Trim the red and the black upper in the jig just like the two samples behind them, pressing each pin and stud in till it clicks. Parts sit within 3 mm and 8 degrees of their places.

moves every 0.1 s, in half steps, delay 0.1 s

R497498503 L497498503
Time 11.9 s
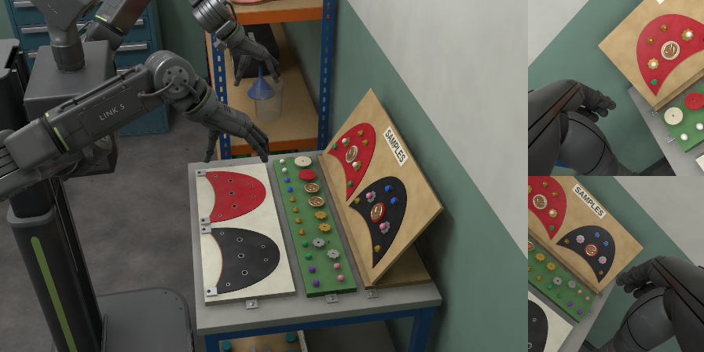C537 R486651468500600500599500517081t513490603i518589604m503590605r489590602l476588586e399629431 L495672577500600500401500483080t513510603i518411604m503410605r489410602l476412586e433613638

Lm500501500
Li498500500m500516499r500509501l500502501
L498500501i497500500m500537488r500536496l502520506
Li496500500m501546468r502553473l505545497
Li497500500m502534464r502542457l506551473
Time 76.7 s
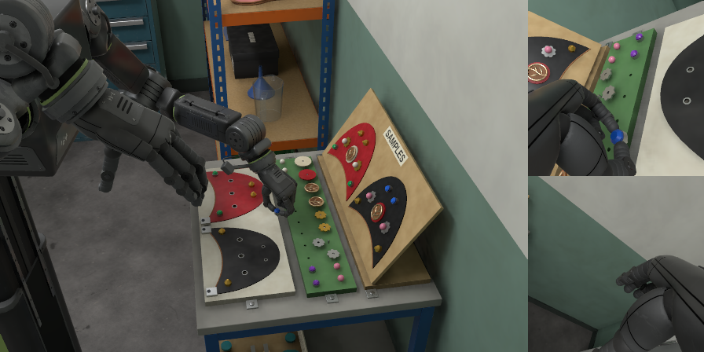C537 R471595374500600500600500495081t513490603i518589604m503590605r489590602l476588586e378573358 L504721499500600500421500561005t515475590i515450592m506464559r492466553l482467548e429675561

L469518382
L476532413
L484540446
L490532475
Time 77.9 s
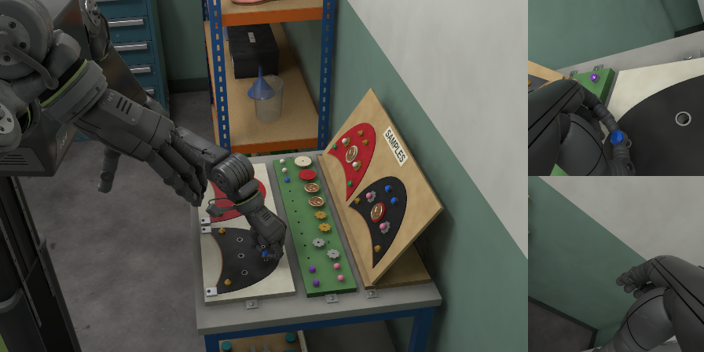C537 R471595374500600500600500495081t513490603i518589604m503590605r489590602l476588586e378573358 L500728481496600501420496560005t514475591i515451591m506464559r492466553l482467548e429680546

L499510502
L497510501
hold
hold
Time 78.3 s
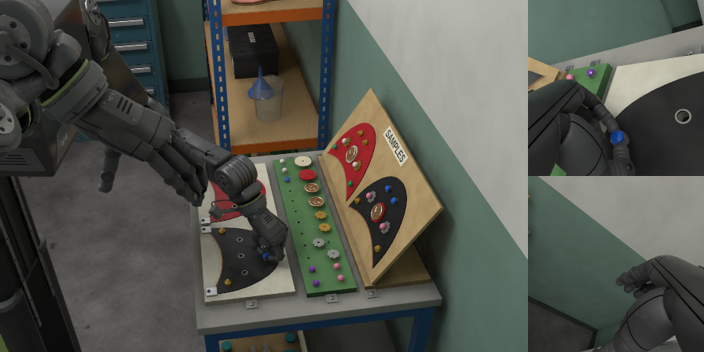C537 R471595374500600500600500495081t513490603i518589604m503590605r489590602l476588586e378573358 L500730481495600502420495559005t514475591i515451591m506464559r492466553l482467548e429680546

hold
hold
Li500501500
L498498504t501500500i500501500
Lt500501500i500499500
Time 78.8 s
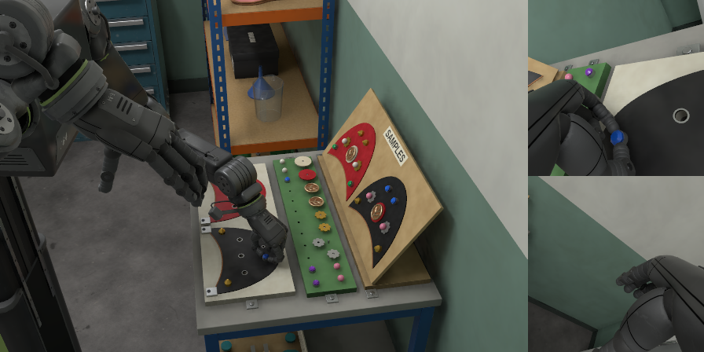C537 R471595374500600500600500495081t513490603i518589604m503590605r489590602l476588586e378573358 L500730481495600502420495559005t514475591i515450592m506464559r492466553l482467548e429680546

Lt500502500i500498500
L499498502t500503500i500497500
L499494502t499503500i499497500
L499486502t499508500i499491499m500500501r500500501l500500501
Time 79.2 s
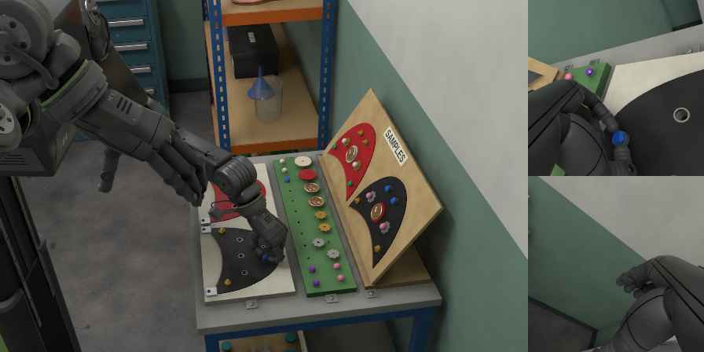C537 R471595374500600500600500495081t513490603i518589604m503590605r489590602l476588586e378573358 L500730481495600502420495559009t514478591i515448592m506464559r492466553l482467548e429680546

L498478504t499505500m500500502r500500502
L501464512i499494500m500500502l501500501
L503456526m500500502r500500502l501500501
L509458558499500497500l501500501
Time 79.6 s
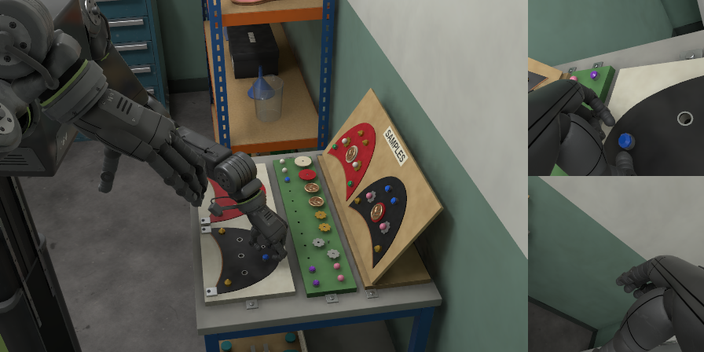C537 R471595374500600500600500495081t513490603i518589604m503590605r489590602l476588586e378573358 L500726482495600502420495559019t513483591i514439591m506464561r492466554l482467549e430679548

L516466590t501499500l500500501
L522480615
L523490629499502497500
L523496634
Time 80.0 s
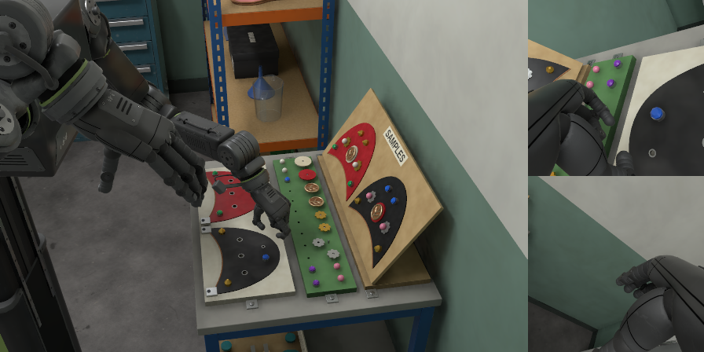C537 R471595374500600500600500495081t513490603i518589604m503590605r489590602l476588586e378573358 L503721497496600501420496559018t514482591i514439592m506464562r492466556l482467550e429675561

L524498637
L526498638499500497500
L527498636
L525498635
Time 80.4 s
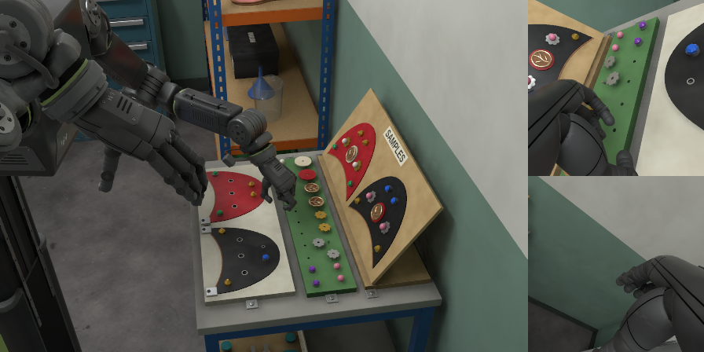C537 R471595374500600500600500495081t513490603i518589604m503590605r489590602l476588586e378573358 L508721523498600501420498560018t514482591i514439592m506464562r492466556l482467550e427667574

L525500635499500497500
L524510628
L522520615
L516534586501500498500
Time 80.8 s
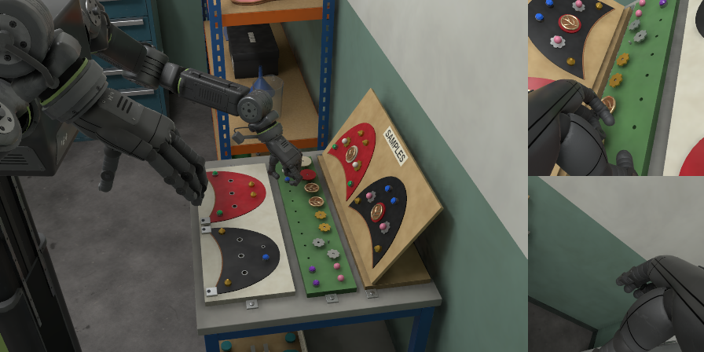C537 R471595374500600500600500495081t513490603i518589604m503590605r489590602l476588586e378573358 L513722545499600500420499560018t514482591i514439592m506464562r492466556l482467550e427660581

L509540555
L503530526501502498500
hold
L497504501
